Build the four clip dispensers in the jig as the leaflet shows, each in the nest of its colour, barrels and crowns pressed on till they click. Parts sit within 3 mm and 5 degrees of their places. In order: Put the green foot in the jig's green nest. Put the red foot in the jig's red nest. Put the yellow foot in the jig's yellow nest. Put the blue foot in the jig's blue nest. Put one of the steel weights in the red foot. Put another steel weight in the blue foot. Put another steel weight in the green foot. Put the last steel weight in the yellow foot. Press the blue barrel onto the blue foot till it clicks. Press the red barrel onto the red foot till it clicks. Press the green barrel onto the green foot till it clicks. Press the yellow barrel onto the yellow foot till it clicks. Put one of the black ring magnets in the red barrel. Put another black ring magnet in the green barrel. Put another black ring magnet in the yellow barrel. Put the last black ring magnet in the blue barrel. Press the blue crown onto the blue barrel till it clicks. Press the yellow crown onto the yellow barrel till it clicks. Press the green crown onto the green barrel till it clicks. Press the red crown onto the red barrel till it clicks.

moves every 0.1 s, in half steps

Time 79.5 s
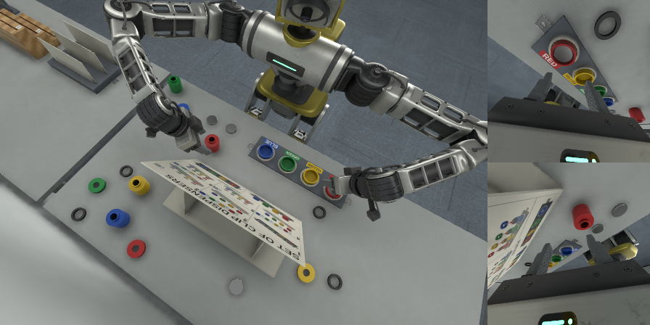C566 R475652334541590514468500595067e424596392 L576662308495593536401500488062e646611314

L424484523488534499500
L421494524487534501500
L422500529487536501500
L422502532487536501500e401500434
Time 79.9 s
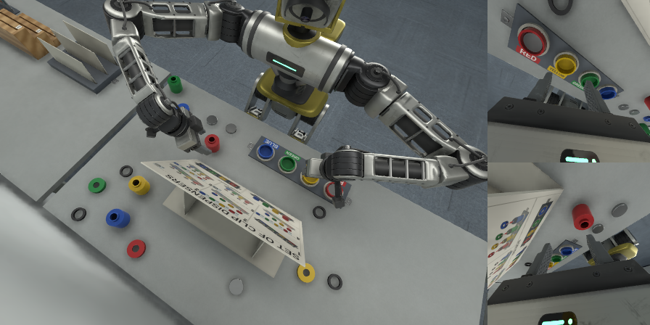C566 R475652334541590514468500595067e424596392 L559660314504596527401500515062e629614297

L421500534487534503500e397498444
L425500537487534505500e397496454
L426502540489534506500
L426500542489534506500
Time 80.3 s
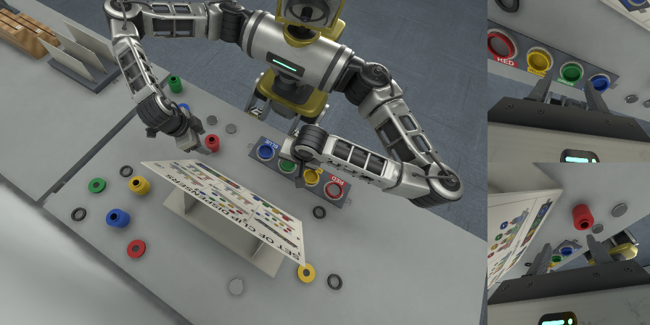C566 R475652334541590514468500595067e424596392 L545660321507598517407500537062e605613287

L425500545488534508500
L427500546490534508500
L428500548490534508500
L430500551490536510500
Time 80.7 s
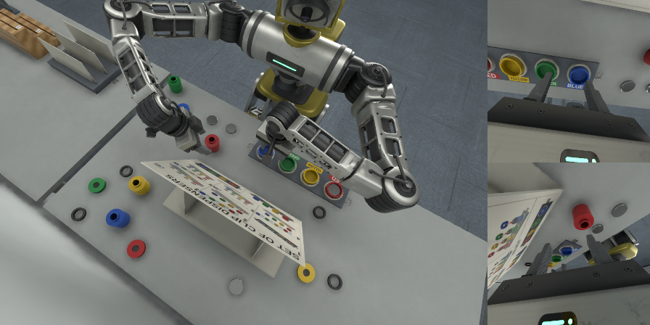C566 R475652334541590514468500595067e424596392 L529660330506600507420500560062e581612285

L432500553492536511500e401488516
L433500555492534511500
L435500558492534511500
L436500560493534513500
